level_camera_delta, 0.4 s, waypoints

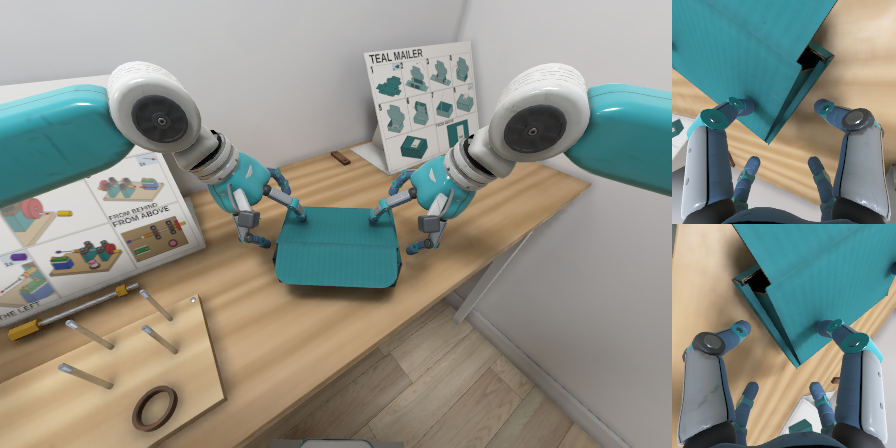R 112 268 298, -34 89 31, -17 -38 91, 94, tips 0 -54 123, 54 0 123, 0 54 123, -54 0 123. L -103 270 308, 34 90 28, -24 37 -90, 87, tips 0 50 123, 50 0 123, 0 -50 123, -51 0 123. Base. Head 1 43. Camera 1170, 0 69 73, 100 0 0

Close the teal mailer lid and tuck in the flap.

R512446531500487496532t500482500i519500500m500519500r481500500 L468445506501526521474t500488500i491500501m500512500r512500500 B500500500 E500500
